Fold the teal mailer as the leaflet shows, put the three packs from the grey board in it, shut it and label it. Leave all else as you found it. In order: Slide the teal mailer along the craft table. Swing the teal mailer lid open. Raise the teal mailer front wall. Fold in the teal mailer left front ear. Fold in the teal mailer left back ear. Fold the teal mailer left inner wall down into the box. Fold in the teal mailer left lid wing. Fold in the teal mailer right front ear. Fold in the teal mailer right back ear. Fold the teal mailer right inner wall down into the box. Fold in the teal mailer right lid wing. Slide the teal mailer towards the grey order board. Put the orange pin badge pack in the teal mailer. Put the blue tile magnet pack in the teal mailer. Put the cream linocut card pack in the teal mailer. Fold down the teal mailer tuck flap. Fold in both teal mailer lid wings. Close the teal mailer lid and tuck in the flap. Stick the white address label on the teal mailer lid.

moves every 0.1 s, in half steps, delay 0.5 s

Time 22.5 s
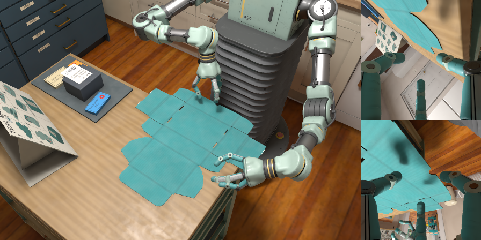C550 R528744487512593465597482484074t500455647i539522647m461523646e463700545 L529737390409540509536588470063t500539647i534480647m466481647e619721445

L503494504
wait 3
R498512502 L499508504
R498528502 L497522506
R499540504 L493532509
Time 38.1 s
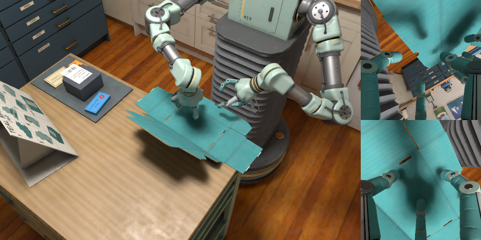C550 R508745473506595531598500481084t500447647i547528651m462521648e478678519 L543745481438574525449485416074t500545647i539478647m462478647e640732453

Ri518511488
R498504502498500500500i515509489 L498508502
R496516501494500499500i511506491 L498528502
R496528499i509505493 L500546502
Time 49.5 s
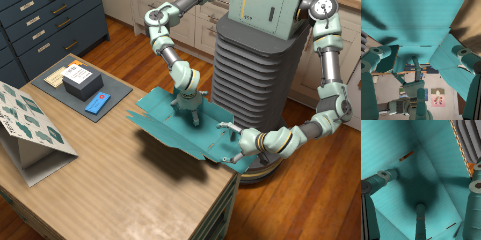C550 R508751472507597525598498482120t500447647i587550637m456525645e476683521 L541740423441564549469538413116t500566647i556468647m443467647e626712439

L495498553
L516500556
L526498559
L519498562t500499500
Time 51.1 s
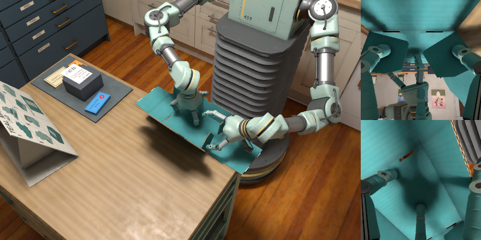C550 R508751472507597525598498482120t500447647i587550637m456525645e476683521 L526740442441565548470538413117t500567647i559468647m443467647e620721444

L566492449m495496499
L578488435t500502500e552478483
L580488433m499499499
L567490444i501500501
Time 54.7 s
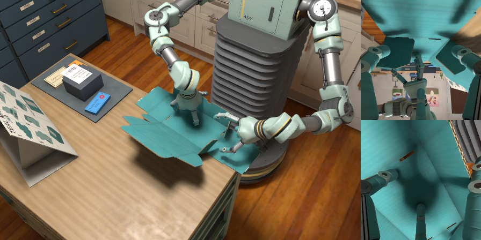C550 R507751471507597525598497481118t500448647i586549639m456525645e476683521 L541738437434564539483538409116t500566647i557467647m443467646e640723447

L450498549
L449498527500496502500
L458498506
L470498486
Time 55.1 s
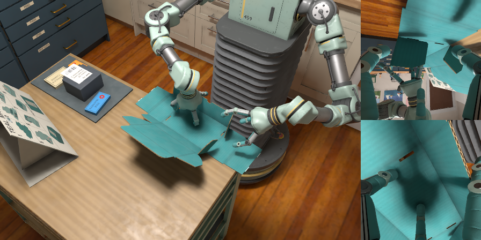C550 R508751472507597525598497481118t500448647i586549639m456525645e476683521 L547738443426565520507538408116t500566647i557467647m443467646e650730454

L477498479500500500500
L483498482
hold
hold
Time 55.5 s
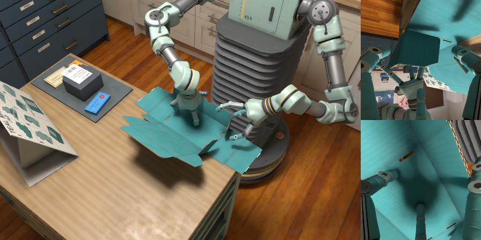C550 R507751472507597525598497481118t500448647i586549639m456526645e476683521 L540737449425564516513538408116t500566647i557467647m443467646e644733455

Li496503501
Li495503501
Li494504501
L495498497
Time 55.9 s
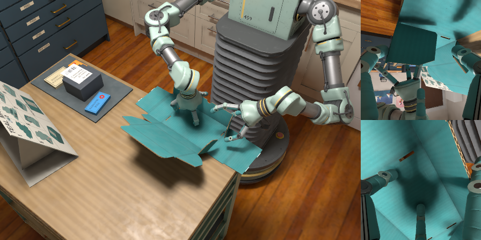C550 R507751471507597525598497481118t500448647i585549639m456526645e476683521 L538737446425564516513538409119t500566647i560465646m443467646e641732454

L491498493i493505501
Rt500499500 L486498488
Ri500501500 L484498484i493505502
Rm493502502 L486498486i493505502
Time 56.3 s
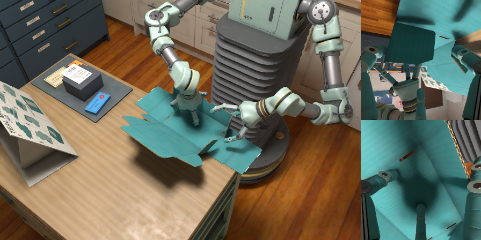C550 R507751471507597525598497481117t500448647i585548640m456526645e476683521 L537737446425564516513538409119t500566647i560465646m443467646e641732454

Ri501501499
Rm492501502 Li491507502
hold
Rm492501502 Li489509502
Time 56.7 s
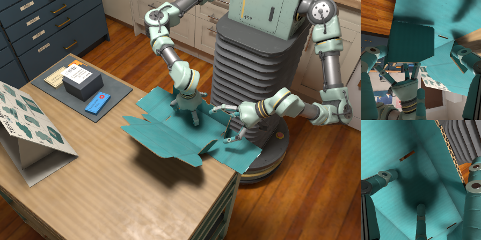C550 R507751471507597525598498481116t500447647i582547641m457526645e476683521 L536737444425564516513538409118t500566647i559465646m443467646e639732453

R498500500500500500500m491501502 L498498500500500500500
Li488510502
R498500502m492503502 L498498502
Rm492506501 Li492505501
Rm493509501 Li494502501
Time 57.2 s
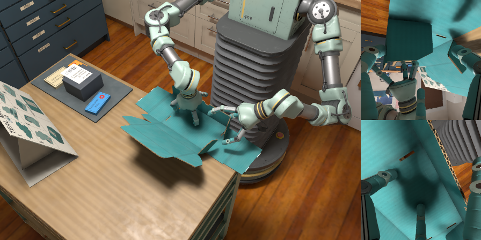C550 R507751471507597524598498482117t500447647i583548641m456525645e476683521 L535737444425564517513539409119t500566647i561464646m443467646e638731453

Rm495510500 Li495501501
Rm497512500 L497498496498498500500i496499501
Rm500512499 L495498495i497498501
R503504504m502510499 L495498495498498502500i498498501
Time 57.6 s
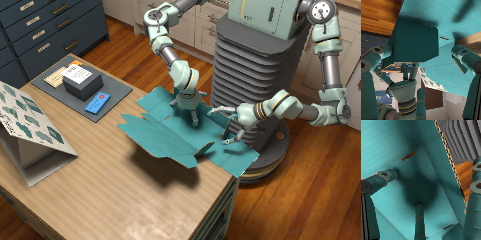C550 R507751471507597523598497481119t500447647i583548640m452524647e476683522 L535737444426565517513539409113t500566647i554472647m443467646e638731453

Rt500501500m503505499 L495498497498498502500i498498500
Rm503497499 Li498499500
Rm503489500
Rm502482500 Li498500500
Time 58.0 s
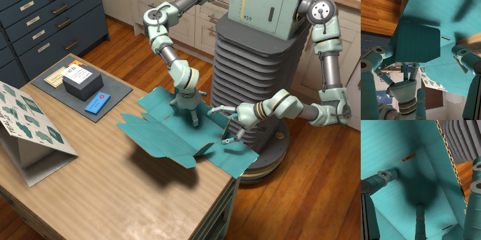C550 R507750471507597523598497481122t500447646i583548640m451530647e476683522 L535737444425565517513539409113t500566647i554471648m443467646e639731453

Rm501482500
Rm498484501 L501496504
R501500504m496494502 L501496506i499500500 B500501498
R501500506500498500500m495507503 L503498508500498500500 B501503496
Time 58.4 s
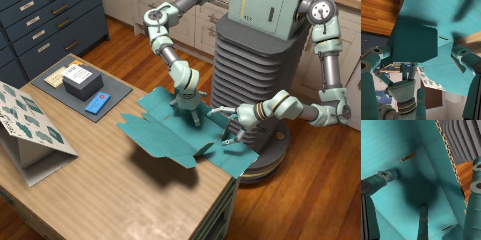C550 R507751471507597524598497481121t500447646i583548640m454533646e476683521 L535737442425564516513538409115t500566647i556468647m443467646e638732453

R503500506t500499500m495521501 L505498509500496500500i500500499 B503506493
R505502507502496500500m489524499 L509500509i500499499 B504508491
R509504505502494500500t500498500m489524498 L512500511500494500500 B504510488
R509504507502492500500m490523496 L516498512500492500500 B505512486
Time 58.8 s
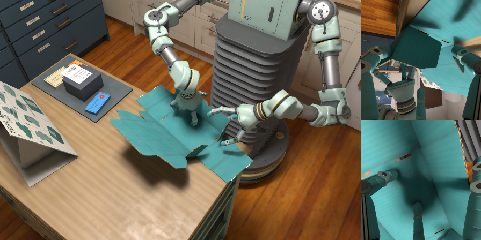C550 R507751471507597524598497482114t500448647i583548640m455514646e476683521 L535737443425564516514538409115t500566647i555467647m443467646e638732453

R512502511502490500500m490518496 L516496516500492500500 B506514484
R512502511502490502500m494507498 L519496518500492500500 B506514483
R511500509502490502500t500501500m500490501 L519498518500490500500i499501501 B506515482
R510500511502490502500 L519498520500490500500 B506515482
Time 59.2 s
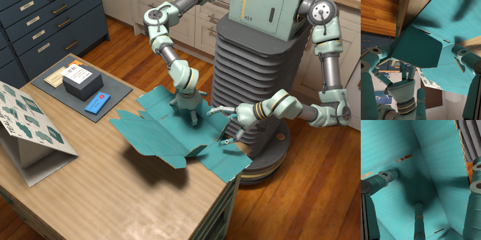C550 R507750471508597523598497480119t500447647i583548640m454528647e476683522 L534737443425564516513538408116t500566647i557466646m443467646e639732450

R508500511502490500500t500502499m502490501 L519498520500490500500i499502501 B506515482
R508502511502490500500t500502500 L517498520500490500500 B506514483
R506502511502490500500t500502500 L515498520500492500500 B506514483
R506502511502492502500t500502500 L515498518500492500500 B506513485
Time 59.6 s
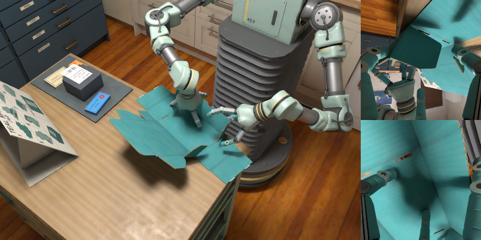C550 R507751471508597524598497481131t500446647i583548640m446545644e478683522 L535737442425564516513538408116t500566647i557466646m443467646e639734444

R506500511502492502500 L514498516500494500500 B505511487
R505500509 L512496513500494500500 B504509489
R503500510 L510496513i498502500 B503507491
R501500508502498502500t500499500 L505496509500496500500 B502505494
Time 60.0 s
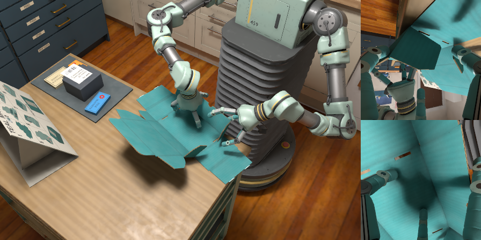C550 R508751470508597524598497481126t500448646i583548640m447538644e479682522 L535737442425564516513538409117t500566647i558467647m443467646e640735438

hold
R501502506
L501496504
R501502506500500500500 Li498500500
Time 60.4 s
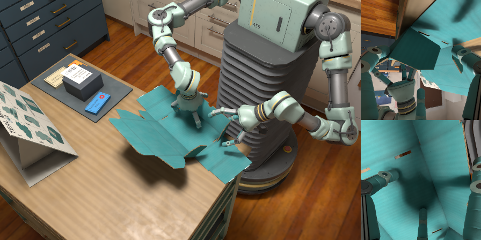C550 R508751470507597524598497482124t500450646i583548640m447537644e480682522 L535737442425564516513538409116t500566647i558467647m443467646e640736433

R501502504
hold
L500498502i499499500
hold
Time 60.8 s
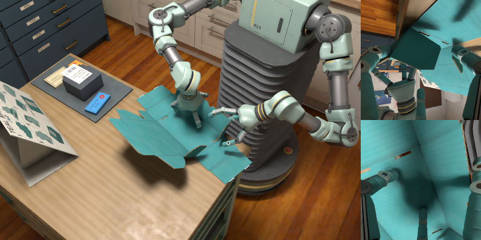C550 R508751470507597524598497482125t500449646i583548640m447537644e480682521 L536737442424564515514538409116t500566647i557468647m443467646e640736433

hold
R500498502500500500500i507504494m500496502
Ri509505492m508488503
Ri509505492
Ri510505491
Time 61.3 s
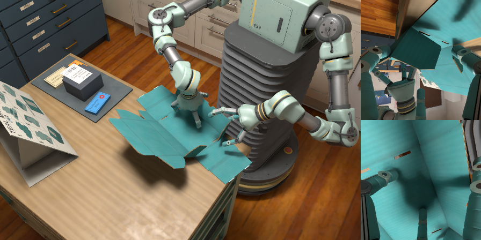C550 R508751470507597523598497482125t500449646i583548640m447536644e480682522 L536737442424564515514538409116t500566647i557467646m443467646e640736433

Ri507504492 Li499499501
Rm503494501
Rm504494501
Rm503495501 Li499500500
hold
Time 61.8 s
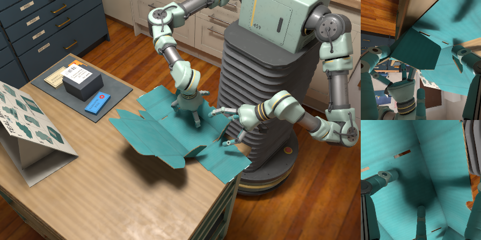C550 R508751470508597523598496482126t500449646i593554632m452528647e480682522 L536737442425564515514539409116t500566647i557467646m443467646e640736433

hold
R495490505502506502500 Li499501500
R488480504506514501500
R478478501508526501500
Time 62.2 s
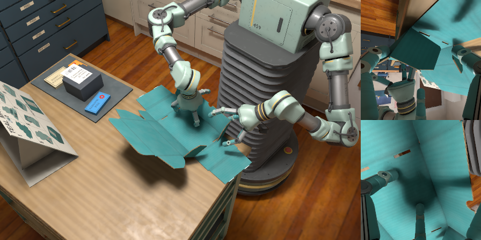C550 R508751470508597523598497482125t500449646i595555629m456523648e480682522 L536737442425564515514538409116t500566647i557466647m443467646e640736433

R473482498510534501500
R477498497508528501500 Li500501500
R486512500 Li501500500
R494524501
R498528502
R499522504 Li498500500
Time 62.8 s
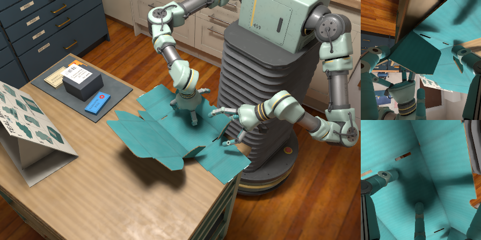C550 R506749470509596525597498474124t500449646i595555629m457521648e480681522 L536737442425564515514539409116t500566647i557467647m443467646e640736433

hold
R499516508
Li498500500
Rt500499500
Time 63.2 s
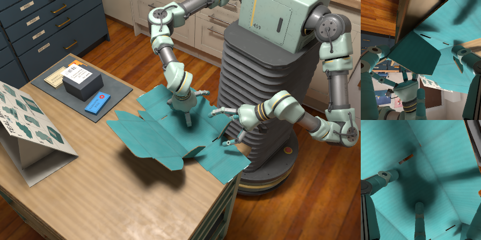C550 R504750469511596527594499465123t500449646i595555629m457521648e481682521 L536737442425564515514539409117t500566647i559467647m443467646e640736433

Li497500500
hold
R501516510
hold
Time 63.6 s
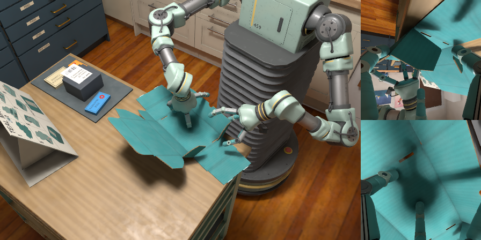C550 R504751468511596525594498465121t500449646i595555629m460521646e480683522 L536737442424564515514538409117t500566647i558467647m443467646e640736433

R499518510
hold
hold
L490498497500506500500
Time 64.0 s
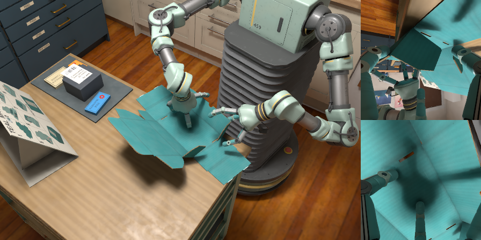C550 R504751468511596524594498465121t500448646i595555629m461521646e480683522 L536737442424564515514538409116t500566647i557467646m443467646e640736433

R501518510 L481498493500510500500
L474498487500516500500
L472498484500516498500
L470500484500518498500
L469498482500516498500i497502501
R500518512508500501500 L469498482500516500500i497503501
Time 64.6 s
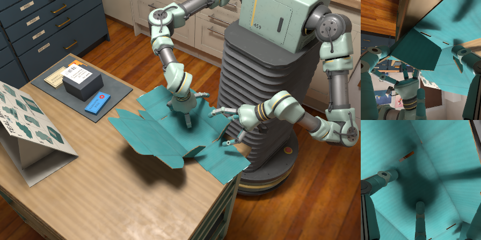C550 R504751468511597524594498465121t500448646i595555629m461521646e480683522 L535737442425564517512539408116t500566647i557466646m443467646e639736432

L470498484498516500500i497504501
Li496505501
Li496506501
L494500499
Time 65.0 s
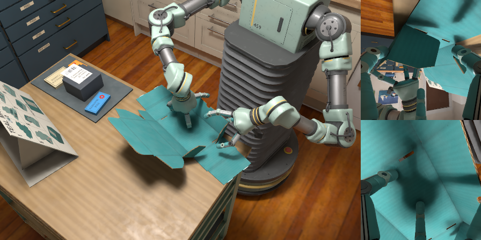C550 R504751468511597524594498465121t500448646i595555629m462521646e480683522 L530738439428564525503539408118t500566647i558464646m443467646e634733430

Li496507502
Li496507502
Li496508502
hold
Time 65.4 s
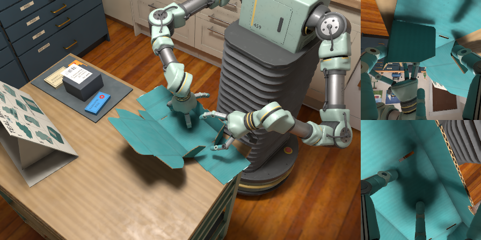C550 R504751468511597524594498465121t500448646i595555629m462521646e480683522 L527737437429564529497538408118t500566647i558464646m443467646e630731428

hold
Li496507501
Ri496498504
Ri486492512
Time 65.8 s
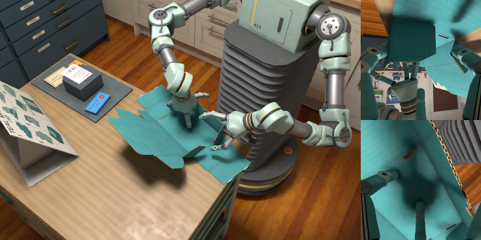C550 R504751468511597524593498465121t500448646i595555629m461521646e480683522 L527737437429564529497538408117t500566647i557466647m443467646e630731428

Ri483490513 Li497507500
Ri482489513
Ri481489510
Ri481489509
Ri483490506
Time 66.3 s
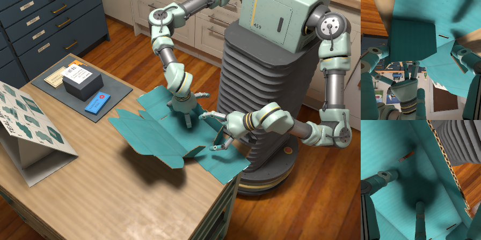C550 R504751468511597524594498465120t500448646i594555630m461521646e480683522 L527737437429564529497539408116t500566647i557466647m443467646e630731428

Rt500498500i487492503
Ri491495501 Li497507501
Ri492495500
Ri492496499
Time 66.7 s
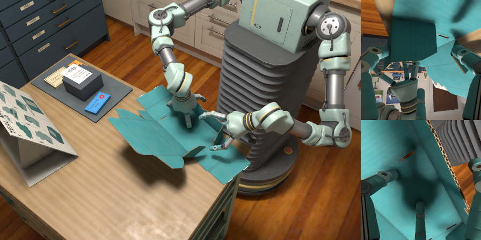C550 R504751468511597524594498465104t500448646i572542645m461521646e480683522 L527737437429564529497539408116t500566647i557467646m443467646e630731428

Ri493496499
Ri493496499
Ri493496498
Ri493496498
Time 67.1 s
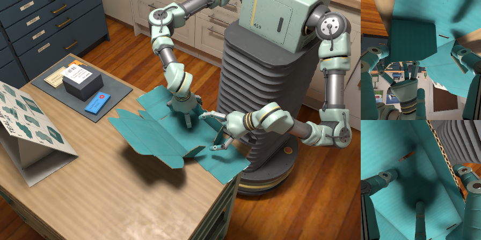C550 R504751468511597524594498465093t500446646i557533649m461521646e480683522 L527737437429564529497539408116t500566647i557467646m443467646e630731428

Ri487493498
Ri485491498 Li497506501
Ri481489497
Ri481489496
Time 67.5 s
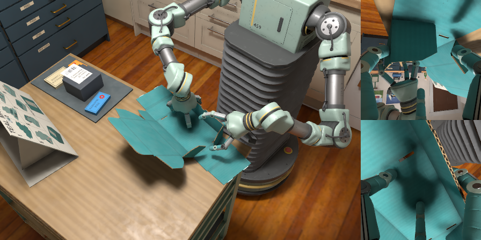C550 R504751468511597524593498465086t500446646i548528648m461521646e480683522 L527737437429564529497539408116t500566647i557467646m443467646e630731428

R497520508i481489496
hold
Ri481489496 L498500498500500500500i497505501
hold
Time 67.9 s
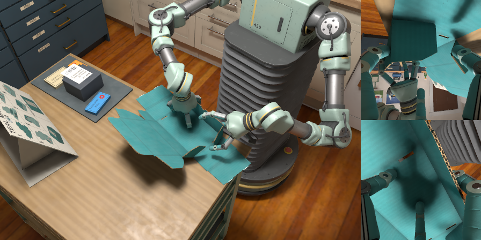C550 R504751468511597524593498465082t500446646i542524647m460520645e480683522 L527737437429564529497538408116t500566647i557468647m443467646e630731428

hold
hold
hold
L498500498498500500500i497505501
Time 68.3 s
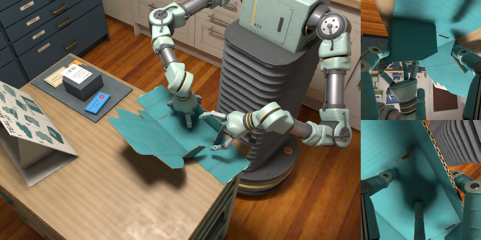C550 R505751469511597523593498464081t500446646i541523647m459519645e480683522 L527737437429564529497538408116t500566647i557468647m443467646e630731428

Li497504501
R495518507
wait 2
L521500503t500492500i500501500m508504500
L542498500t500488500i501500500m511507500
L565498475m511507501
L574496450498502502500t500493500m511507501
L570498438491512507500t500496500m511506500
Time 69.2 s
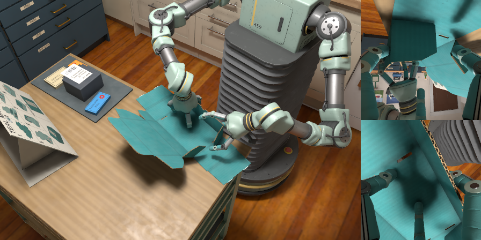C550 R505751469511597524593498464081t500446646i540523647m459519645e480683522 L527737437429564530497539408116t500566647i558467647m443467646e630731428

L561502443484524512500t500497500i500499500m510506500
R493518507 L547504457478534517500t500496500m510506500
L536506467474540520500t500494500m510505500
L531506474473542522500t500494500m505502500
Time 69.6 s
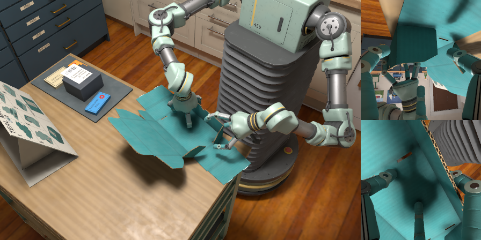C550 R505751469511597524593498465081t500446646i541522647m459518645e480683522 L533737435429564529497538408101t500555647i558467647m453473647e638730427

L529508478473542522500t500491500i501500500m504502500
L527508478473540522500t500489500
L527508478473540522500t500488500
L527508478473540522500t500494499i488507501m511506497
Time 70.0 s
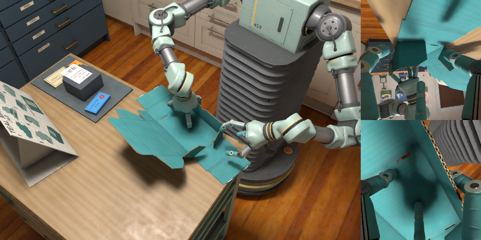C550 R505751469511597524593498465081t500446646i541522647m459518645e480683522 L543738427429562533483530406090t500551647i558467647m465480647e647727426

L527506478473540522500t500497500i498501500m501500500
L527506478473540522500t500499500i492504499
L527506478473542522500i492504499
L525506478473542522500t500499500
